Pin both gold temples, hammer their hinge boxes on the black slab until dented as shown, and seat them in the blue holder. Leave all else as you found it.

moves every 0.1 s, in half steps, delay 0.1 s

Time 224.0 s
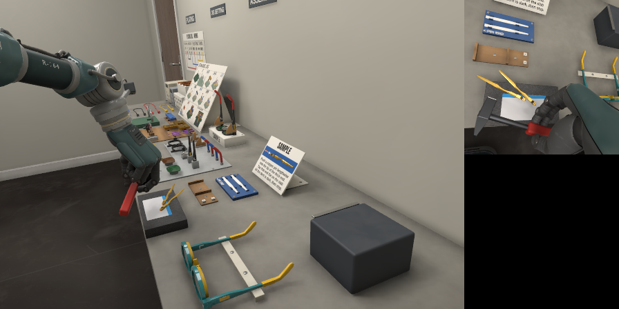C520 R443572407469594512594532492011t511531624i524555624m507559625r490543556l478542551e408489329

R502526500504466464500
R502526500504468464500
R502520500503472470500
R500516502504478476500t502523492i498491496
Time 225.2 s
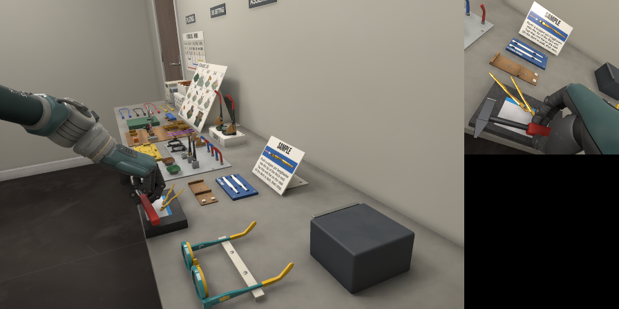C520 R445580407499599511598499521011t510531624i524555624m507559625r490543556l478542551e404493326

R502522500506512503500e509506509
R500518500
R500510502
R496508501
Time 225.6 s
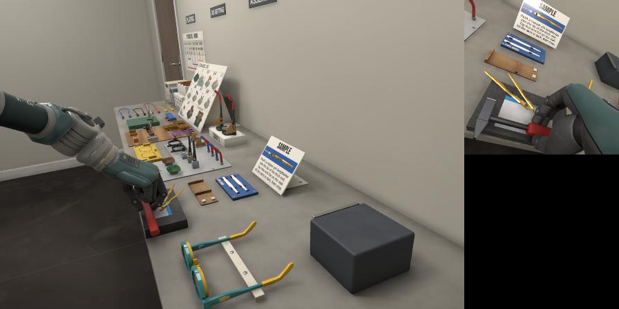C520 R446585407498599514599500515011t510531624i524555624m507559625r490543556l478542551e405494327

R498506502
hold
hold
hold
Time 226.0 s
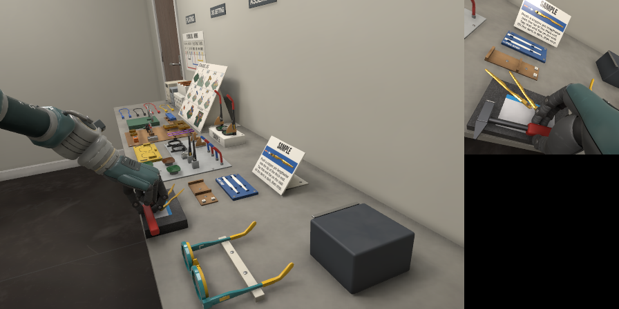C520 R446586407498599514599500515011t510531624i524555624m507559625r490543556l478542551e406495328

Rt502512497i499496498m499493497
Rt499500500i500499500m500499500
Rt500499500i500501500m500501500
Rt500499500i500502500m500502500
Rt500499500i500502500m500503500
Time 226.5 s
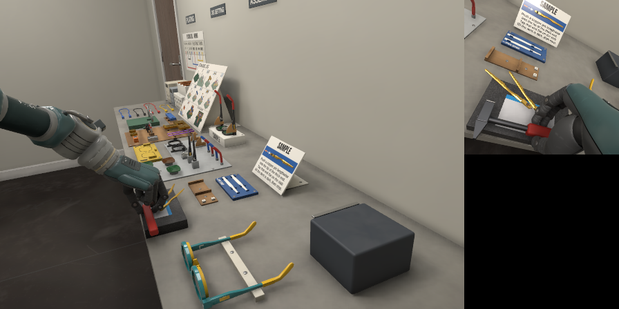C520 R446586407498599514599500515015t510528625i524557624m507560625r490543556l478542551e406495328

Rt500498499i500503500m500503500
Rt502497499i500506500m500506500r500498503l501498502
Rt504499500i500506501m499506500r500497504l500499503
Rt504501500i500505501m499506500r500498506l501498505
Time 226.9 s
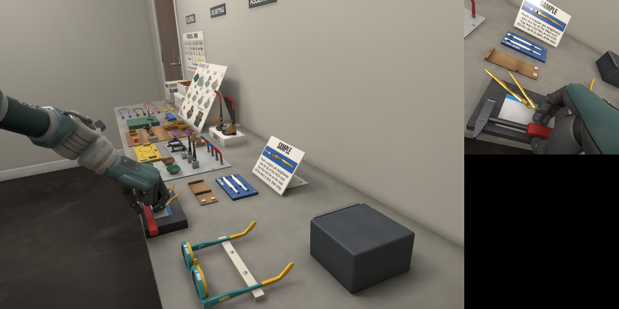C520 R446586407498599514599500515023t512526624i524562624m507565625r490541559l478541553e406495328

Ri500503501m499504501l500499504
hold
Rm500501501r500500502l500500502
Rm500500501r500500502
Rr500500502l501500502
Rm500500501r500500502
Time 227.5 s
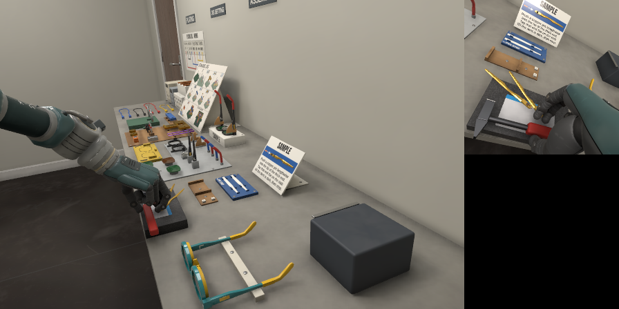C520 R446586407498599514599500515024t514528624i524565625m506567625r490540565l479540558e405495328

R496498499i500501500m500499500
R496494499l500499501
R498488502t501499501
R498480502
R500476502498498498500t501499500i500502500m500501500
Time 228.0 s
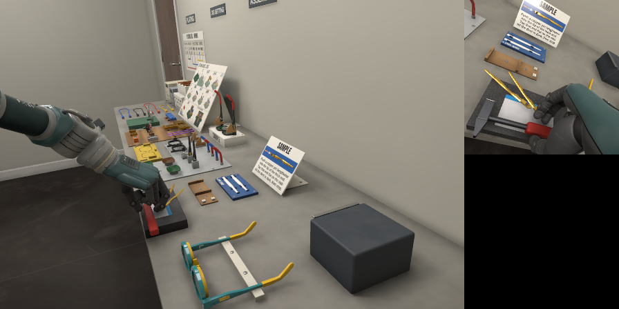C520 R446584407498599514599500515025t515527624i524566625m506566625r490540566l478539560e405494327

R506476501494492497500t500499500
R514476502490484498500t500497500i500503500m500503500
R522474503486478498500
R524478504485476496500t500497500i500503500m500503500
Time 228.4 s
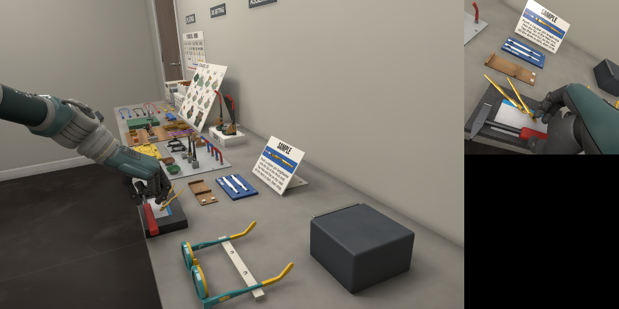C520 R448579407498600509597500523029t515525625i524569625m506569625r490540566l478539560e405491326

R520482503486478496500
R512488502490484498500i500501500
hold
hold
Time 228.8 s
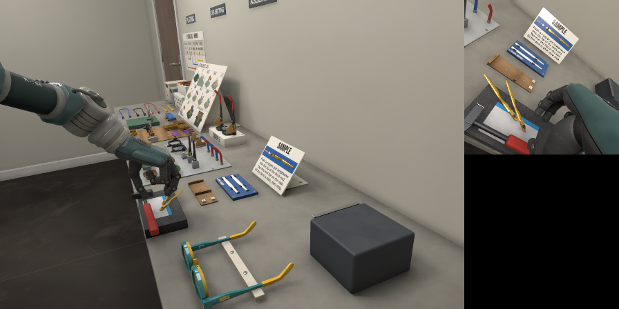C520 R452576407500600500593500536033t515523624i524571625m506571625r490540566l478539560e406490327

hold
R502502512503502492500
R508506524504504486500
R513510536507506479500
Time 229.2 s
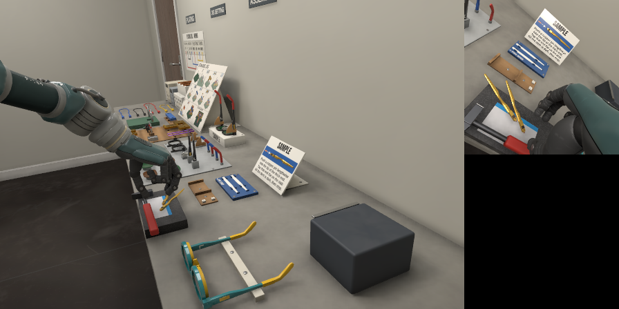C520 R453577408503600501594497535033t515523624i524571625m506571625r490540566l478539560e407492329

R517510545510508475500
R517512549513508472500e523536534
R519512549513508472500
R515512545510506475500
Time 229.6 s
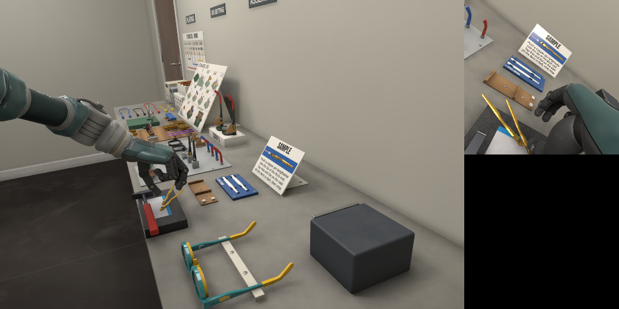C520 R458579418520598508593478529033t515523624i524571625m506571625r490540566l478539560e412499335

R511514536507504481500
R505514521506502487500
R501514508503502494500
R498512502
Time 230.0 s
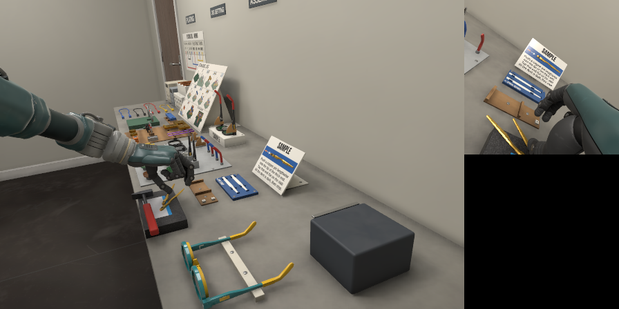C520 R461582424532594512590466526033t515523624i524571625m506571625r490540566l478539560e414505340

R498508502
hold
hold
hold
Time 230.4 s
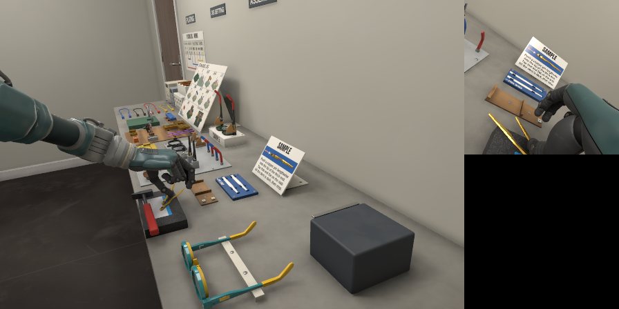C520 R461584424532594512591466525033t515523624i524571625m506571625r490540566l478539560e414506340

R496502499
R494504499
R494504501
R496504501
R498504502
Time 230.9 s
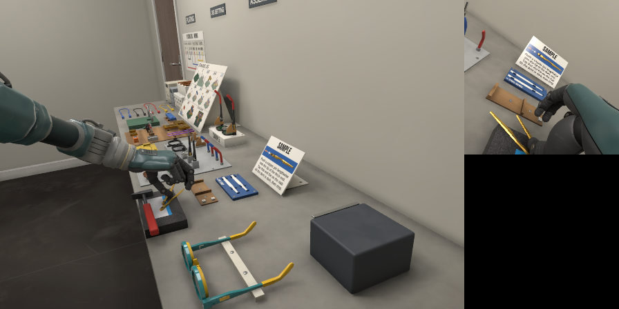C520 R460584424532594512591466525032t515524624i524571625m506571625r490540566l478539560e413506340

Rt501498500
Rt501497500
hold
Rt501497501
R496500501t501497501
R494500501t501496501
R490500500
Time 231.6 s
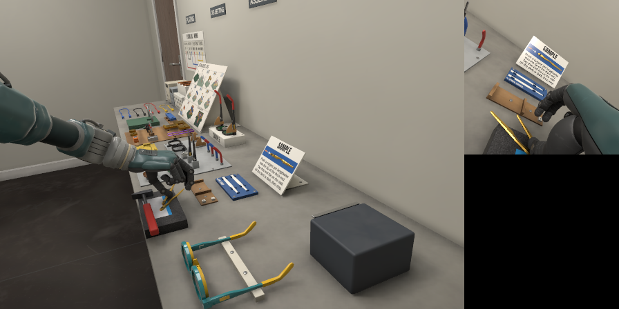C520 R460584424532594512591466525032t515524624i524571625m506571625r490540566l478539560e413506340

R488500502
R488500502t501495501
R488500502
hold
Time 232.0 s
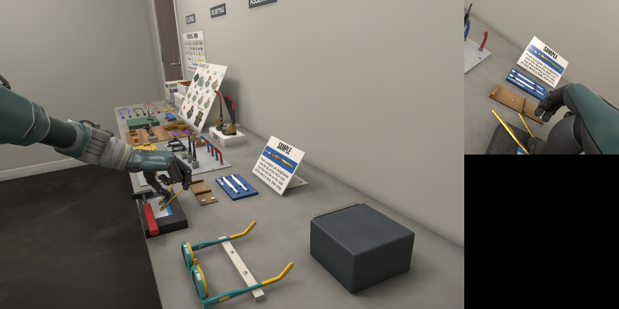C520 R458584424532594512591466525033t515524624i524571625m506571625r490540566l478539560e413506340

Rt500495501
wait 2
R492500501
R488500500
R486502500t500495500
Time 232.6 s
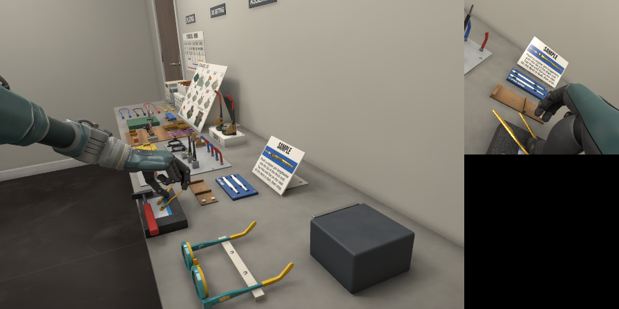C520 R457584424532594512591466525033t515523625i524571625m506571625r490540566l478539560e413506340

R488502500
R490502500
R492500501
R494496501t499495501
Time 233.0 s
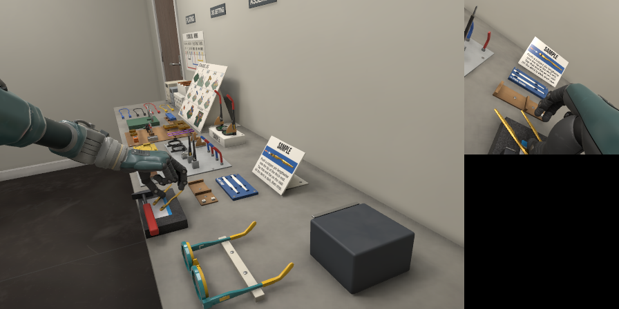C520 R456584424532594512591466525034t515523624i524571625m506571625r490540566l478539560e412507339

R496492501
hold
R500496502t500501500
Rt500504499
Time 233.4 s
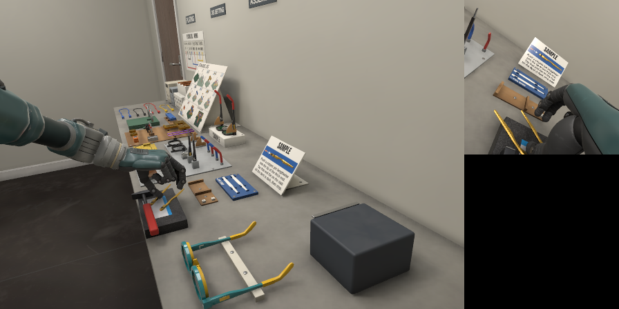C520 R455583424532594512591466525038t515518625i524571625m506571625r490540566l478539560e412506339

hold
R498496502t500503499m500499500
R498490502t500502500m501500500
R498484500i500499500m500499500
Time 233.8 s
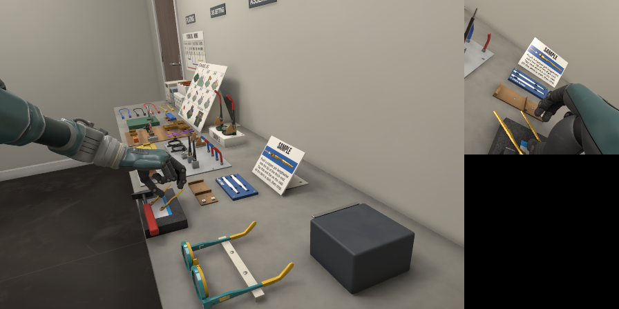C520 R455583424532594512591466525034t515522624i524571625m506570625r490540566l478539560e412506339

R495476495500498502500t500505499i500497499m500497499
R492474489497498506500t500501500i500498500m500499500
R486478475496496512500t500504499i500498500m500498499
R480486462495494519500t500499501i500500501m500500501e482456463
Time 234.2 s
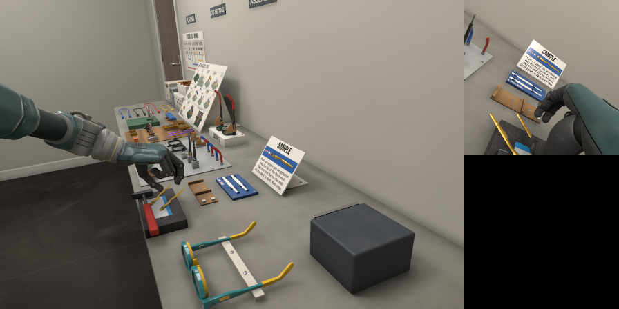C520 R454578422529595511591469527029t515525624i524569625m506569625r490540566l478539560e411502335

R477490454494492523500t500503500i500499500m500498500
R475492454494490525500t500499500m500500501
R473492451494490525500
R475492454494492525500t500499500
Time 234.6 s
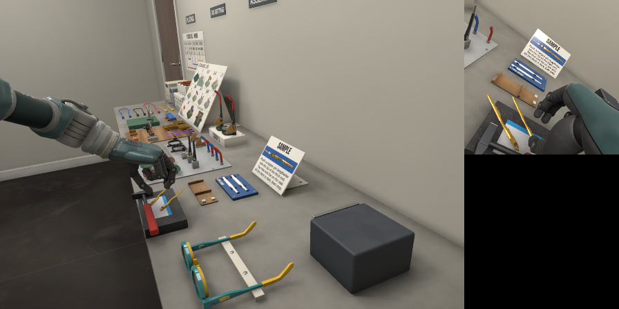C520 R449577412512599508593486533027t515526624i524568625m506568626r490540566l478539560e405493327

R478492462495494521500
R484494473496494515500
R490496486m500500499
hold
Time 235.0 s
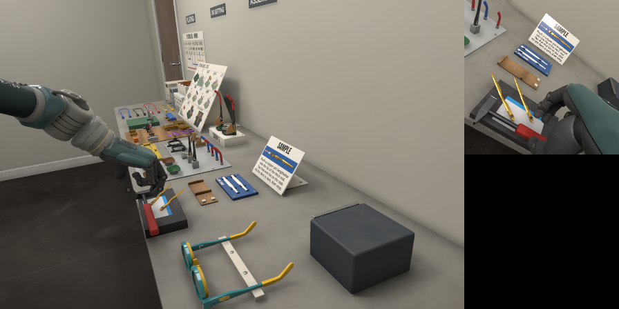C520 R445575405498600505593499538028t515526624i524568625m506568626r490540566l478539560e401489322

hold
R498500502
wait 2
R499508504t500502500
R499518506500502502500t501507498i499497499m500497499r500500498l501501498
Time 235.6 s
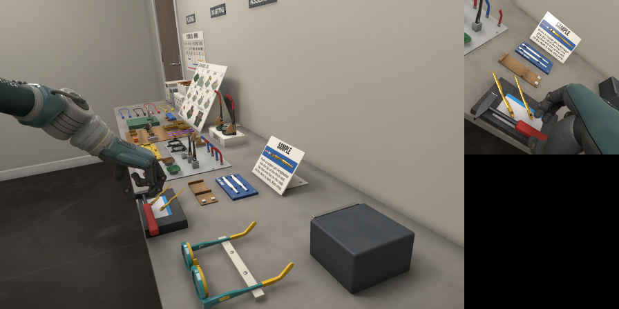C520 R445576405498600505593500538027t515526624i524568625m506568625r490540566l478539560e401489323

R501528508t500501500i500499500m500499500r501500500l501500500
R501530508t500507498i499496499m500496499r500500499l500500499
R499528508t501515496i499493498m500493498r500500497l500500498
R497522504t500499500i500501500m500500501r500500501l500500501
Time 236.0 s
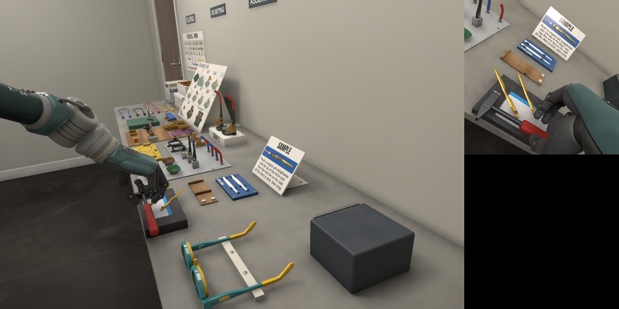C520 R446582406497600505593501537018t515532623i523564624m506565624r490540565l479539559e404492325

R498516502t500503500i500498500m500498500r500501500l500501500
R498514500t499489503i501504502m500504502r500500502l500500502
R498510502t499492502
R498508502t499492502i501503501m500503501
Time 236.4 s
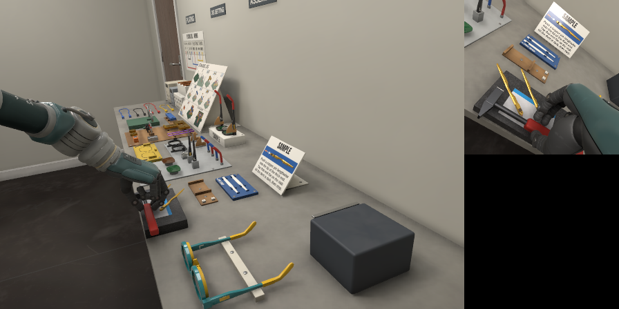C520 R445585406497600505593501537019t515531623i523564625m506565625r490540565l479539559e405493326

Rt500497501i500501500
Rt501500500
hold
Rt500501500
hold
R498500502
Rt500503500i500497500m500497500
R498502502t500506500i500495500m500495500
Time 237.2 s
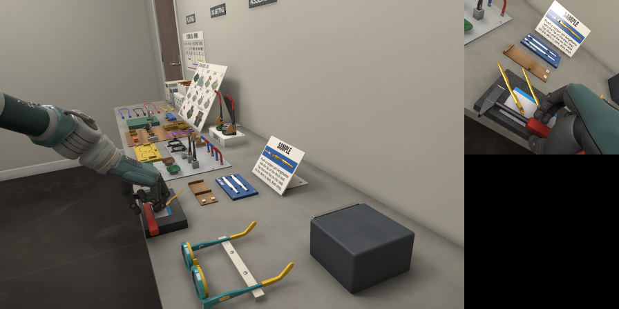C520 R445586406497600505593501537024t515527625i524566625m506566625r490540566l479539560e405494327

Ri500495500m500495500
Rt500505500i500495500m500495500
Rt500501500i500497500m500495500
R496502499i500500499m500494500
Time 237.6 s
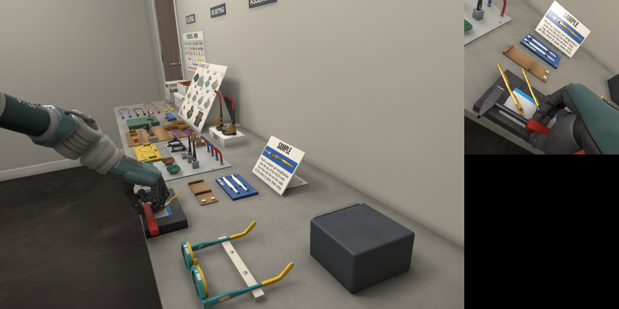C520 R446586407498600505593500537015t515531625i524561626m507561626r490540566l479539560e405494327

Rt501510497i499495498m500496498l500500499
Rt502520493i499491497m499493496r500500497l501500497
Rt503527489i498488496m499490494
Rt502525490r500500497l501501497
Rm499489495r500500497l501500497
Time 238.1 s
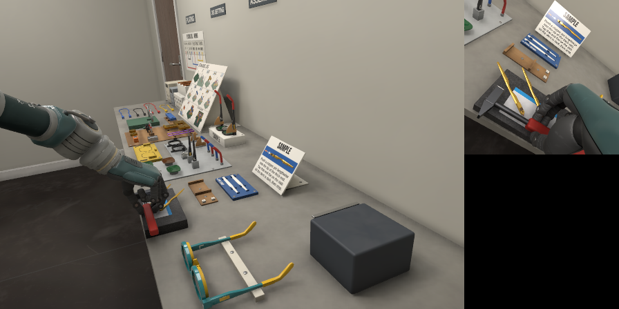C520 R445586406498600505593500537012t515534624i524560625m506560625r490540563l479539557e405494327

Ri498488496r500500497l500500498
Rr500500497l500500498
hold
R498496500t503524491r500501497l500501498
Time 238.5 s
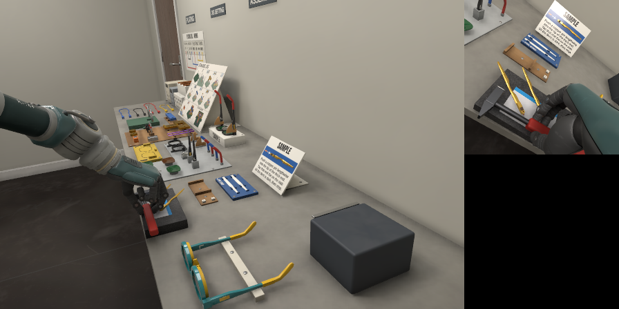C520 R445586406497600505593500537012t515534624i524560625m506560625r491540559l479540554e405494327

R498490502
R498478502
R498464502r499501499l500501499
R498448502e490474486
